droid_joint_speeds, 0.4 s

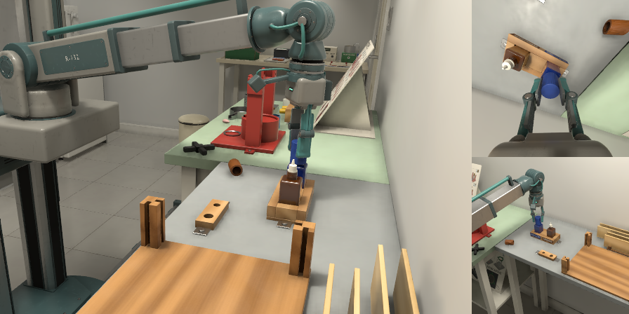R joints 13 101 133 142 0 -101 138, 754 -161 106, 0 0 -100, -49 87 0, 30. Torso joints 554. Camera 833 -937 345, -24 91 -33, 96 27 4

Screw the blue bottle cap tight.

[0.00, 0.00, 0.000, 0.000, 0.00, 0.00, 0.71, 0.56, 0.000]
